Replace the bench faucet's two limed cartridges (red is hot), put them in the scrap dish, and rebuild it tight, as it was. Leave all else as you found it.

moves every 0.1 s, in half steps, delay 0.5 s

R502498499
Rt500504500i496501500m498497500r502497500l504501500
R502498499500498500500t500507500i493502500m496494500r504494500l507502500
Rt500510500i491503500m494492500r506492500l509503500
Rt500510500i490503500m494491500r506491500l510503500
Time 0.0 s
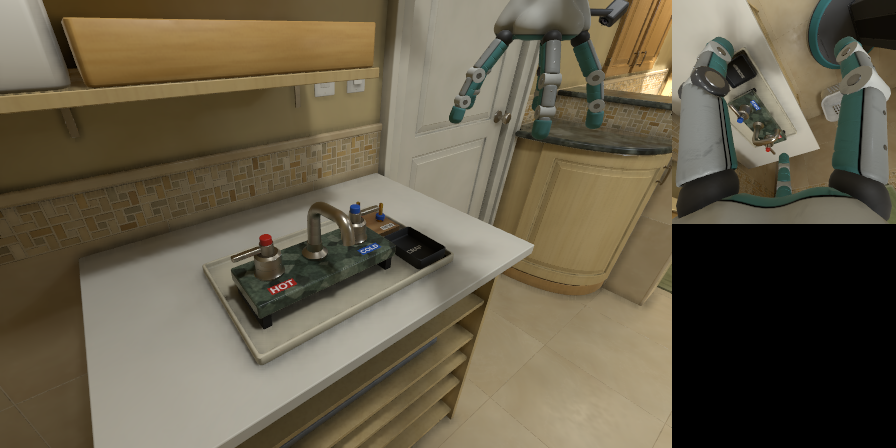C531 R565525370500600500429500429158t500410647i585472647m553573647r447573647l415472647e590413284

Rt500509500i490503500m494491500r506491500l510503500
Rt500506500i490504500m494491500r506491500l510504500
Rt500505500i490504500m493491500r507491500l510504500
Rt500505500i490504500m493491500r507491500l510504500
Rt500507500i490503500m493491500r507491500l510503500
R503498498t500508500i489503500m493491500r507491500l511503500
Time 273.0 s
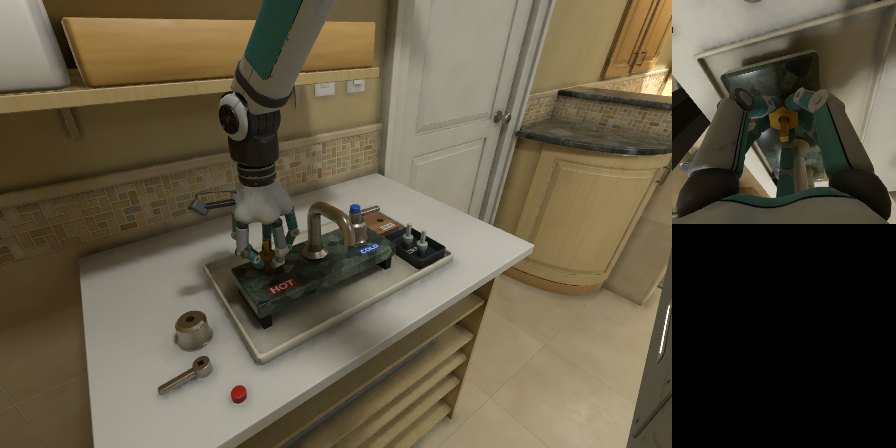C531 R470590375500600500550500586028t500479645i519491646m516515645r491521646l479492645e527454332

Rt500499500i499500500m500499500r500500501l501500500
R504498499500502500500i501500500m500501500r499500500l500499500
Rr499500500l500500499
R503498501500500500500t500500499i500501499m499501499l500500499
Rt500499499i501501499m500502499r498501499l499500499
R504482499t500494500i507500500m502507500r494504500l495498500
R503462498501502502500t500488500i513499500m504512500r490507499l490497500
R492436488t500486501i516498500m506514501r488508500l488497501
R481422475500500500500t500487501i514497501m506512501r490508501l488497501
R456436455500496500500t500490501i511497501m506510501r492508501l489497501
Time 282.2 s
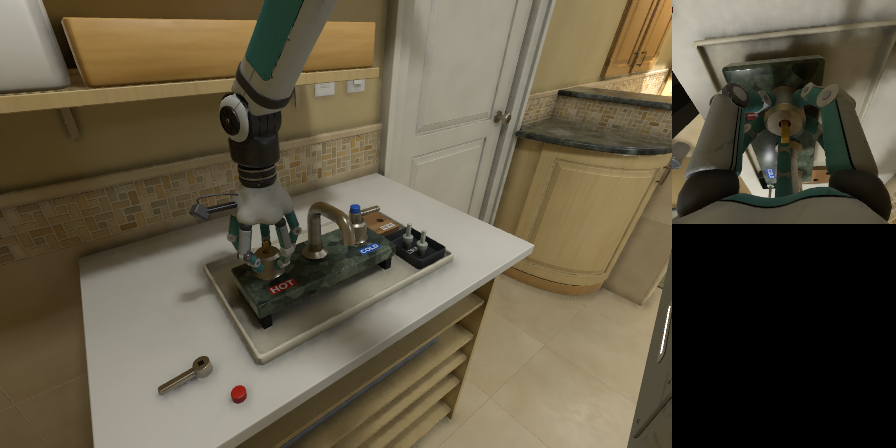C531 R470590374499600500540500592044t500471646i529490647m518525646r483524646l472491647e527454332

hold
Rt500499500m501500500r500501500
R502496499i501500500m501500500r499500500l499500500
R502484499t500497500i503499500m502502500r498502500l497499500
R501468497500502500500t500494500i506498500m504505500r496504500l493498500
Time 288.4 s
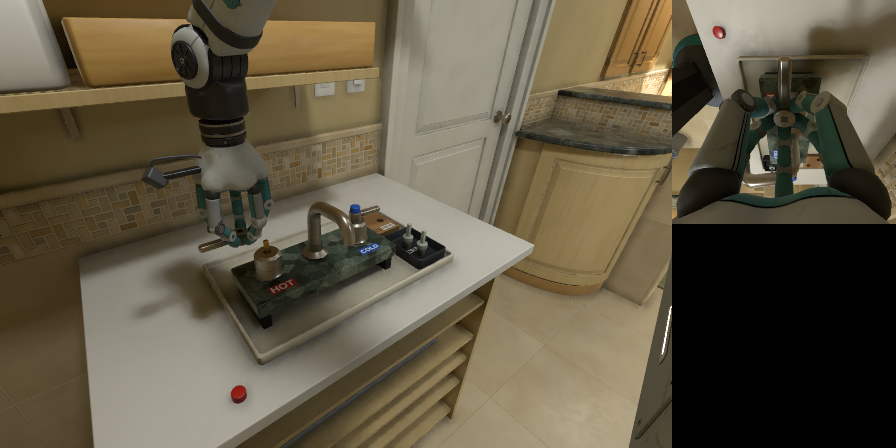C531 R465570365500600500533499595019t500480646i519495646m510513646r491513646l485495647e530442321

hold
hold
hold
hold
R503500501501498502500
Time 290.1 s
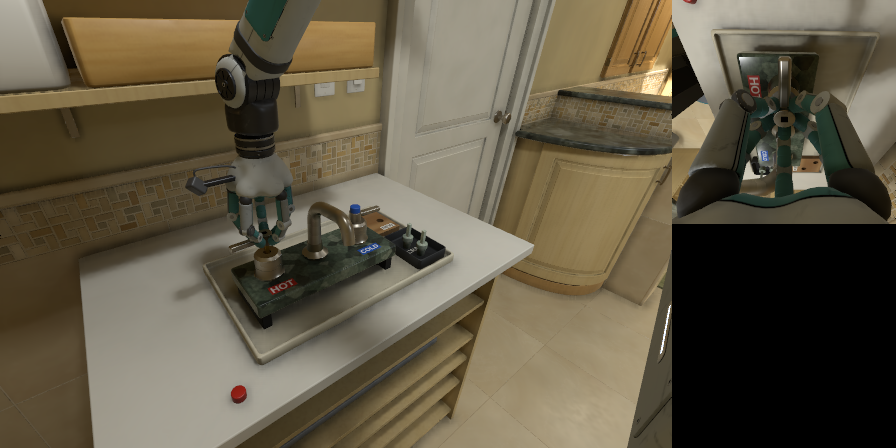C531 R471579375500600500530500595019t500480646i519495646m510513646r491513646l485495647e531447329

R502510499
R502508499
R503508501
R503506498
R503504498
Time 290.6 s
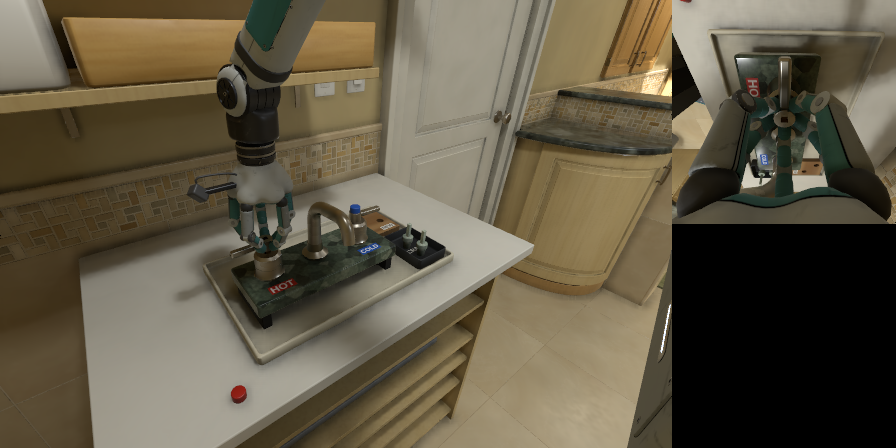C531 R471582375500600500530500595019t500480646i519495646m510513646r491513646l485495647e530449330

hold
Rm488487490r512482486
hold
Rt500506497i488502495m494493496r506490494l511506494
R503500498500498500500t500499500i499500500m500499500r500500501l501500500
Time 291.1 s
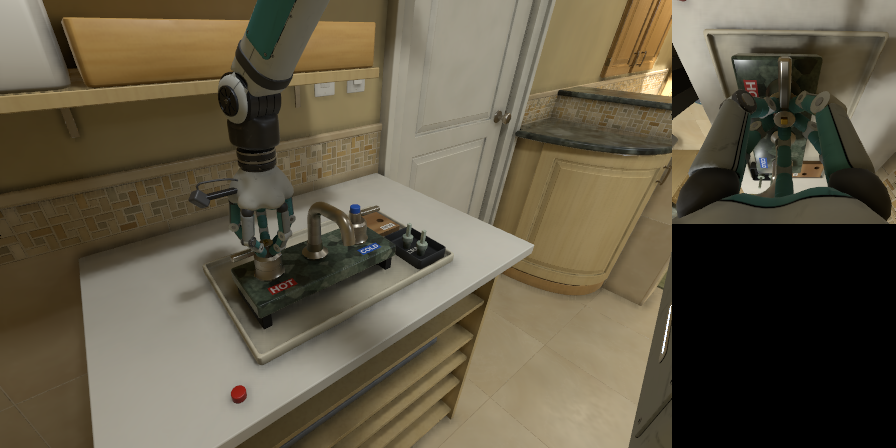C531 R471584375499600500530500595019t500480646i519495645m510514646r491513646l485495647e529450330

R503498498i501500500m500501500r500501500l499500500
R503500501500498500500
R503500501t500499499i500499499m500500499r500500499l499500499
Ri501499499m501500499r500500499
R503490498t500495500i504497500m503504500r497504500l495499500
R503474498500502500500t500490501i509495501m507510500r492510500l487496500
R501458483t500490501i511494501r492510500l488496500
R497448456500502500500t500495501i506497501m504506501r494507501l492497500
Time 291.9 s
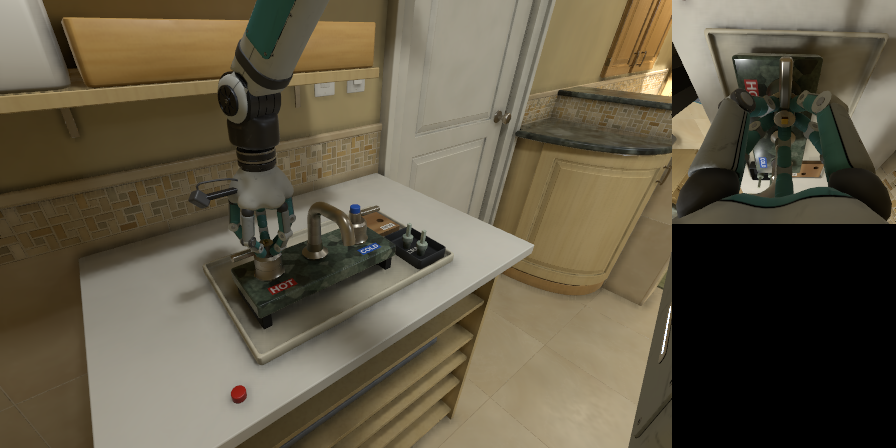C531 R471584375499600500529500596023t500479646i521495646m511515646r490515647l483494647e529450330

R494460427500502500500i501499500
R493490404500502500500t500501500r499500500
R493522396
R494540398500502500500
R496552404500504500500
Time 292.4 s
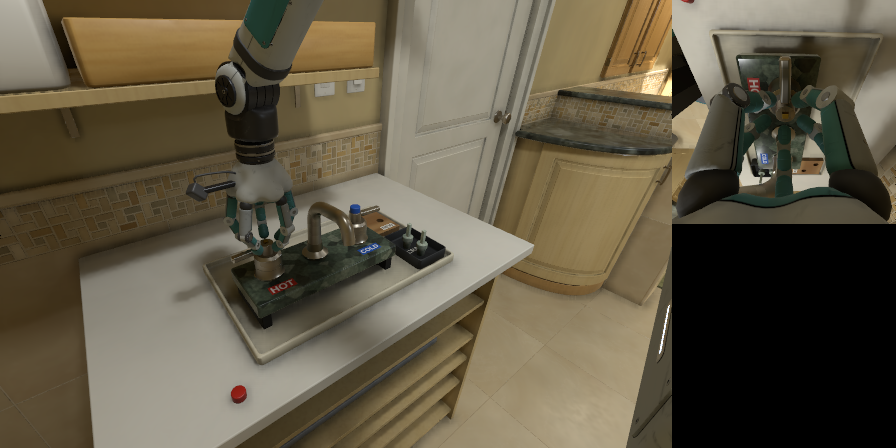C531 R470580373499600500530500595040t500470646i528491646m516522646r485522646l474492647e531447329

R496560408
R498568415498502501500
R497574420498502501500
R499578433
R498574451498502501500
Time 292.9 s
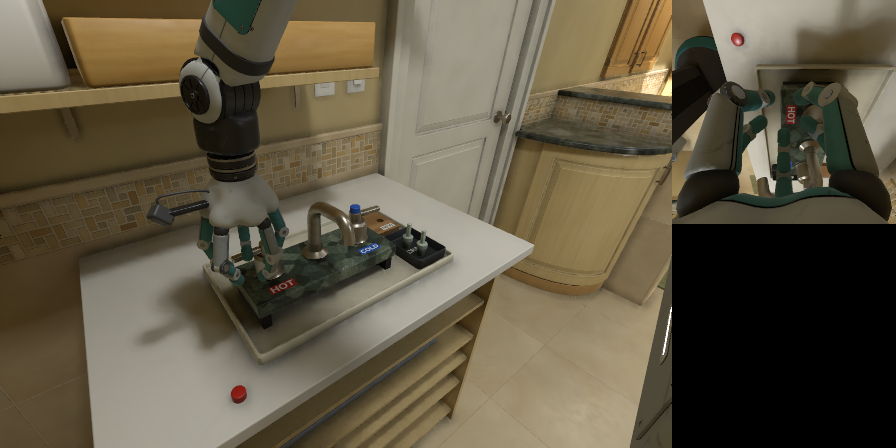C531 R468580349500600501532500595045t500469646i530490646m518524647r482524646l471490647e529441317

R499562469
R501544487
R502524496
R504508499
hold
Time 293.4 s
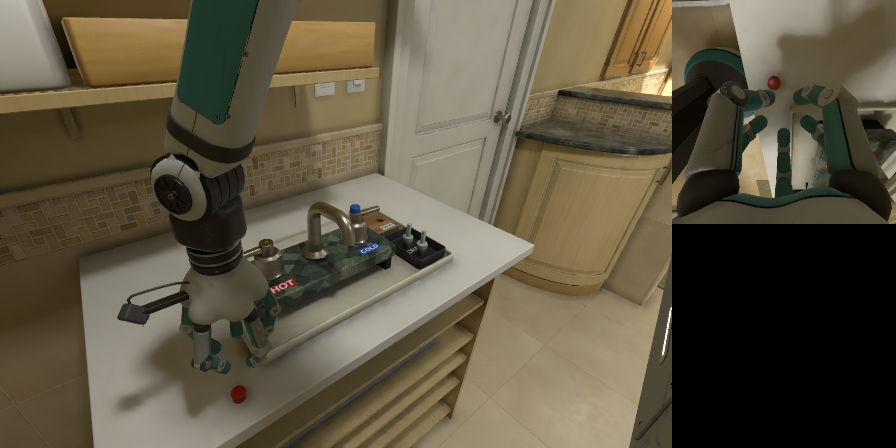C531 R467599328500600500534500594045t500469646i530490646m518524647r482524646l471490647e518449310

hold
hold
hold
R503506501t500503500i497501500m498497500r502498500l503501500
R503512501t500504500i496501500m497495500r503497500l505502500
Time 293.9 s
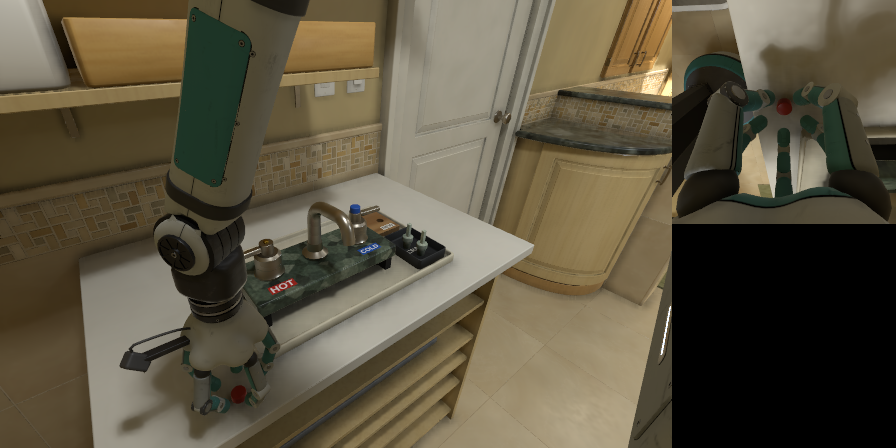C531 R466609323500600500535500594045t500469646i530490646m518524647r482524646l471490647e513457309

R502516499t500504500m497495500
R502516499t500504500i496502500m496495499r503497500l505502499
R502512499t500504500i496502500m496495499r502497500l505502499
R503506501t500504500i496502500r502497500l505501500
Rt500504500i496501500m497496500r502496500l504501500
Rt500504500i496501500m497497500r502496500l504501500
Rt500504500i496501500m497497500r502496500l504502500
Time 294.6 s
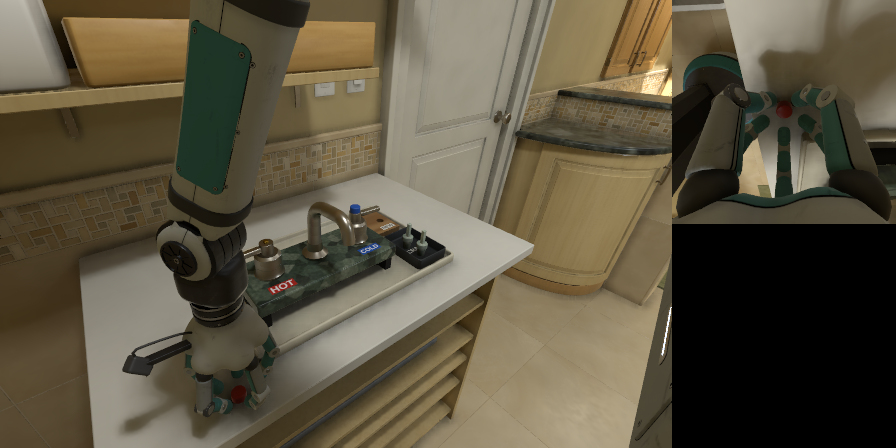C531 R466612323500600500535500594038t500473646i527491646m516521647r484522646l475492647e513459309

Rt500504500i495501500m497496500r503496500l504501500
Rt500504500i495501500l504501500
Ri495502500m501500500r503496500l499500500
Rt500499500i495502500r503496500
Rt500502499i499501499m499498499r501499499l502501499
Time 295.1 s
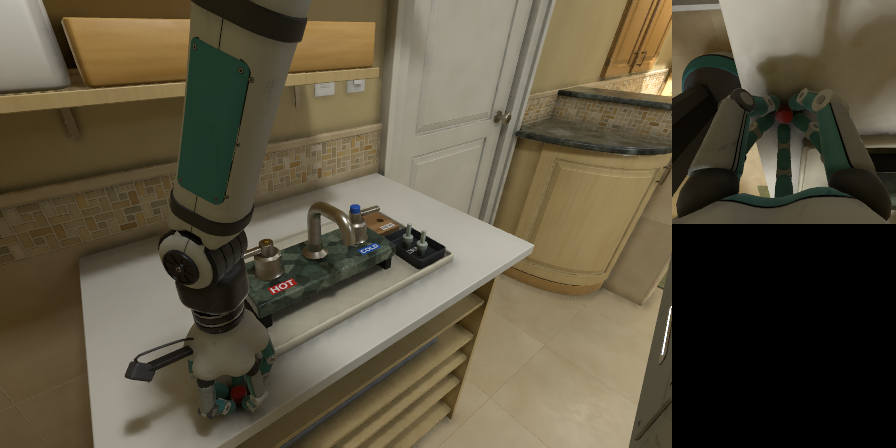C531 R466614323500600500535500594025t500479646i521493646m511515646r487518646l481494646e512460309

Rt500507497i493502496m494491496r505494496l510503496
Rt500512494i486504491m490486491r509489491l516505491
Rt500514493i482506489m488484489r511485489l519506489
hold
R503488501t500519489i475508483m484478482r515479483l525508483
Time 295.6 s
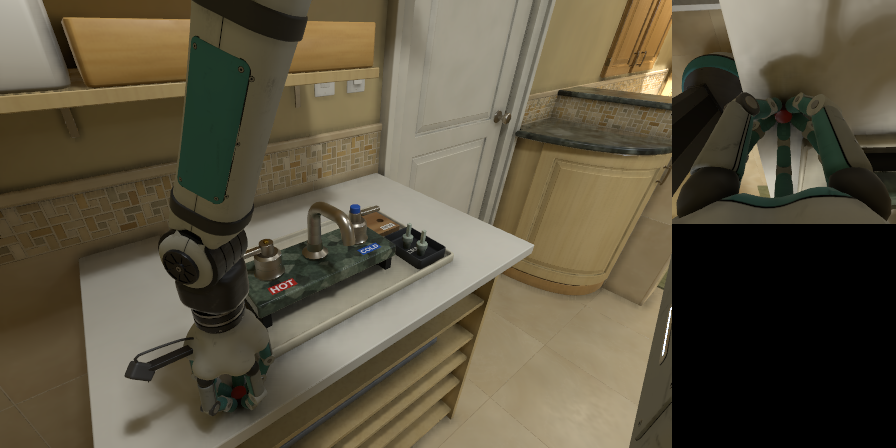C531 R466613323499600500535500594019t500482647i516495647m510514647r490514647l482494647e512460309

R503472501t500522486i471509479m481475477r518476479l529509479
R502448511i471509478m481474477r518475478l530510478
R503426527
R509414542
R510412554
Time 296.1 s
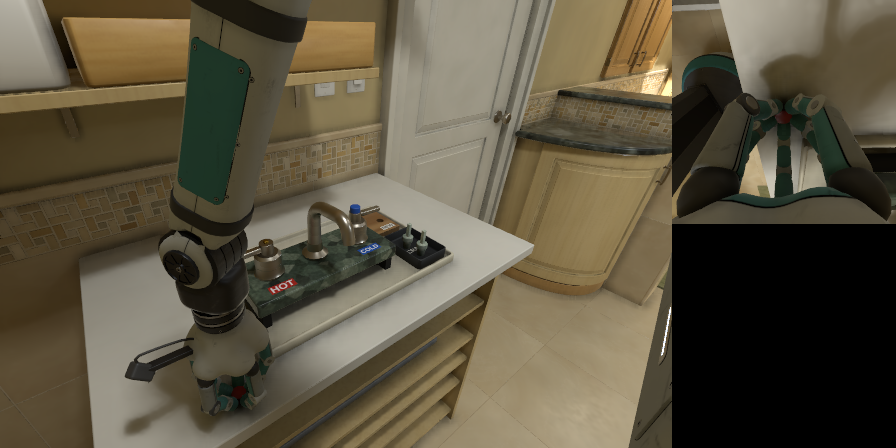C531 R466614323500600500535500594016t500484646i515495646m509512647r490513646l484495646e512460309

R509414564
R508418569
R509422574502500499500
R510426575
R509434581
